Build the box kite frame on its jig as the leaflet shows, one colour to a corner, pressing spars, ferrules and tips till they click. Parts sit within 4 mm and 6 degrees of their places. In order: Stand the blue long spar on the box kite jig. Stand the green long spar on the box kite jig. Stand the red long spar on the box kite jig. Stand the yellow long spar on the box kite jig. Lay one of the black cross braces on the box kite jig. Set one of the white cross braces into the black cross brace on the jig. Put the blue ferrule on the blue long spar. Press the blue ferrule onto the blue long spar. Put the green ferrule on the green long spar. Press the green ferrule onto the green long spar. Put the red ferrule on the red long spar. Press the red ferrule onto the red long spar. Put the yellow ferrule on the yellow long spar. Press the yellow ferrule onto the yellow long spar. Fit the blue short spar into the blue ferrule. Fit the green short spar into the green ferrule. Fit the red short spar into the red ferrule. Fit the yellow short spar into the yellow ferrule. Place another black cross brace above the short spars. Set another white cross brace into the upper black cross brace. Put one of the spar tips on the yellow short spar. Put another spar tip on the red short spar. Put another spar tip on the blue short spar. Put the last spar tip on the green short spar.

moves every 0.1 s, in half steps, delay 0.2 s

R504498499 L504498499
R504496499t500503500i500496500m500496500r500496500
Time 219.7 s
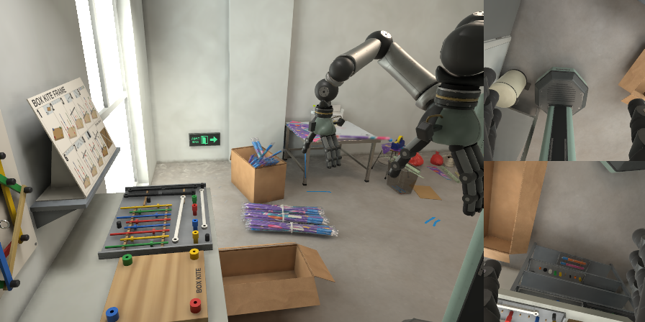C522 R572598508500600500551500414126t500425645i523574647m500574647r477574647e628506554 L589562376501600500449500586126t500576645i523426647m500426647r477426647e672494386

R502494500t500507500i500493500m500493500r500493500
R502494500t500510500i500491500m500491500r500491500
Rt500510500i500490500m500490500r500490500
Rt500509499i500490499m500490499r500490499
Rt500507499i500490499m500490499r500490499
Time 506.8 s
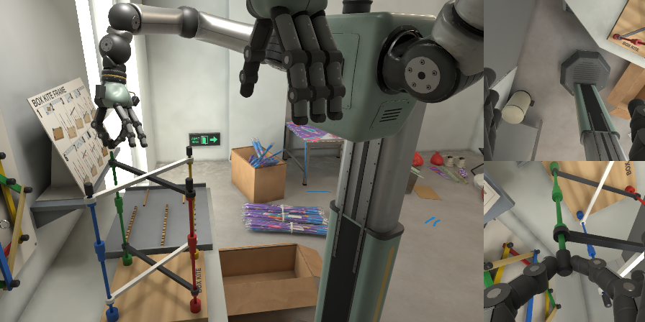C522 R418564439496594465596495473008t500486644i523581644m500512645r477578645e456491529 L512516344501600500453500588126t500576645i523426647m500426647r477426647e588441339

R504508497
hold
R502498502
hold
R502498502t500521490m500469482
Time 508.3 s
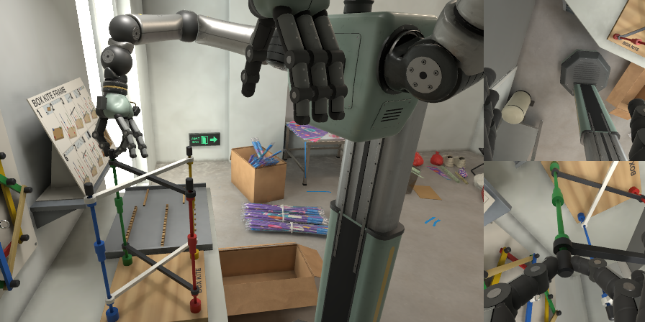C522 R418570438495593464596495473008t500487643i523581644m500512645r477578645e456494529 L512516343501600500453500588126t500576645i523426647m500426647r477426647e588441339

hold
R504498501
hold
R502498502
hold
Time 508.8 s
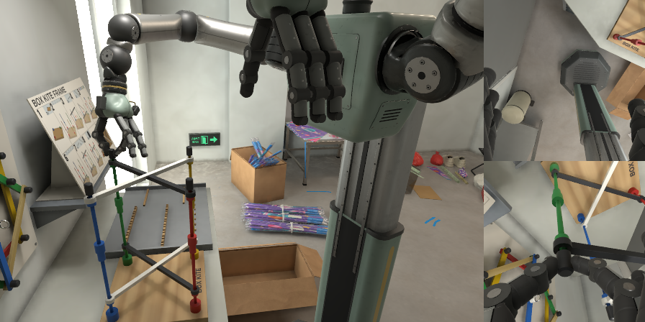C522 R418570438496594465596495473008t500487643i523581644m500512645r477578645e456493529 L512516343501600500453500588126t500576645i523426647m500426647r477426647e588441339

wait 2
Rt500512495m500480491
R502494500t500501500m500499500
Rt500499500m500501500
R504490499
R506474501t500500499e501484496
R511458506t500500499m500500499e506474501
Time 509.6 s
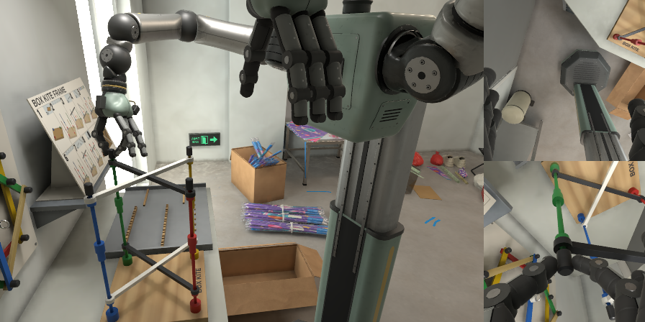C522 R418569438496594465596495473013t500484644i523581644m500515646r477578645e456493529 L512516343501600500453500588126t500576645i523426647m500426647r477426647e588441339

R536458518506500499500t500496499i500501499m500504499r500502499e510476510
R561466532510500498500t500490501i500511493m500509501r500512494
R569474536511500496500t500486501i500516490m500513501r500517491
R572480538511500496500t500485501m500514501r500516490e515480518
R565484535513500496500t500485501i500511492m500513501r500511492e517466513
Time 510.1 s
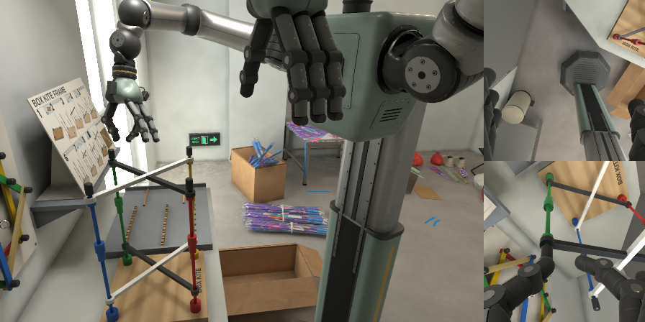C522 R430559445497596471596495473032t500475644i523593637m500525646r477592638e459488534 L512516344501600500453500588126t500576645i523426647m500426647r477426647e588441339

R561484532513500496500t500486501m500513501r500504496e517460505
R547486522511500496500t500487500i500505496m500512500e512466500
R531490515508500497500t500487500i500503497m500512500e507476495
R520492509506500497500t500487500m500512500e505480493
R511494504t500487500m500512500r500505496e503484493
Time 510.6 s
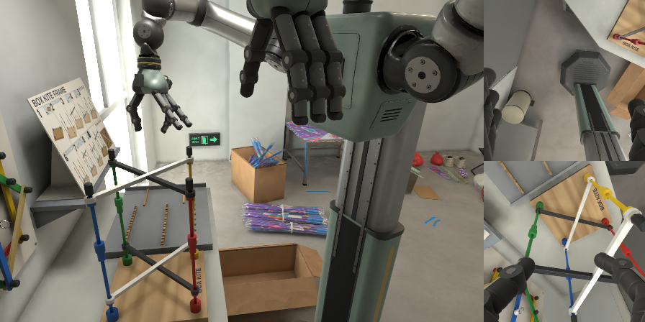C522 R442556452499598480596495472067t500457645i523601631m500542647r477594636e464480536 L512516343501600500453500588126t500576645i523426647m500426647r477426647e588441339

Rt500487500m500512500
Rt500488500m500511500
Rt500487500m500511500r500504497
Rt500488500m500511500r500504496
Rt500489500m500511499r500504496
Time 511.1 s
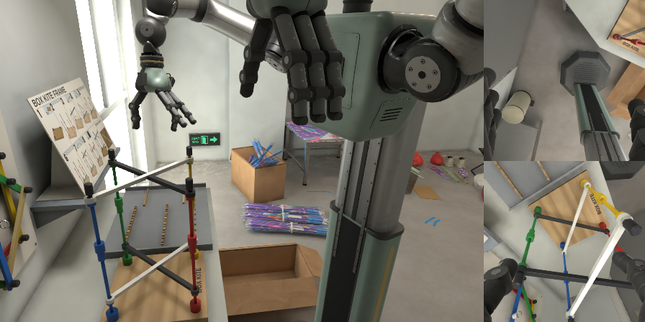C522 R443556452500598481596495472103t500439645i523602629m500560647r477598633e464478536 L512516343501600500453500588126t500576645i523426647m500426647r477426647e588441339

Rt500492501m500511500
Rt500493500m500507500
Rt500495500m500503500
hold
hold
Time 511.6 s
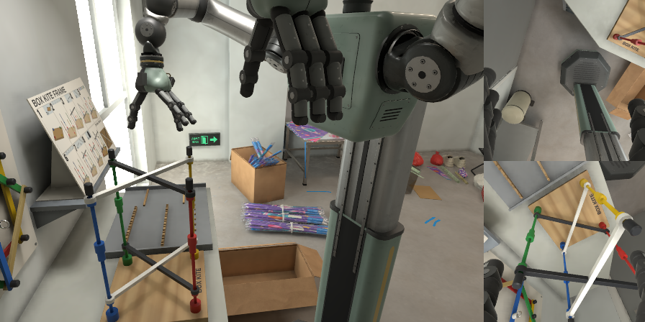C522 R443556452500598481596495472126t500426645i523602629m500574647r477602629e464478536 L512516343501600500453500588126t500576645i523426647m500426647r477426647e588441339

hold
hold
hold
hold
hold
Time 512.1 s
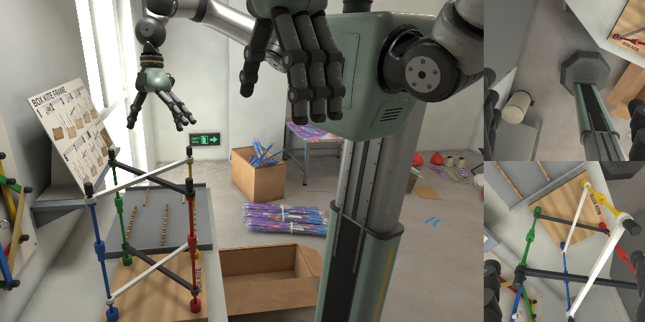C522 R443556452500598481596495472126t500424645i523602629m500574647r477602629e464478536 L512516343501600500453500588126t500576645i523426647m500426647r477426647e588441339

hold
hold
hold
hold
hold
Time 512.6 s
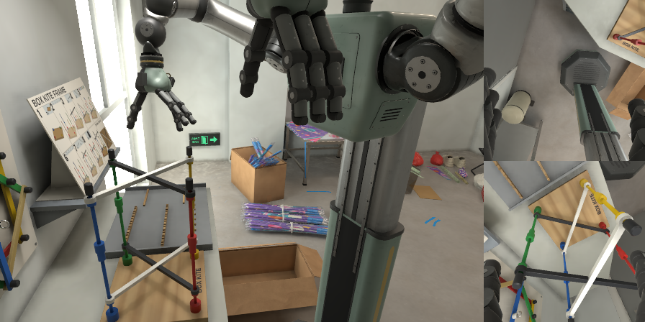C522 R443556452500598481596495472126t500424645i523602629m500574647r477602629e464478536 L512516343501600500453500588126t500576645i523426647m500426647r477426647e588441339

done
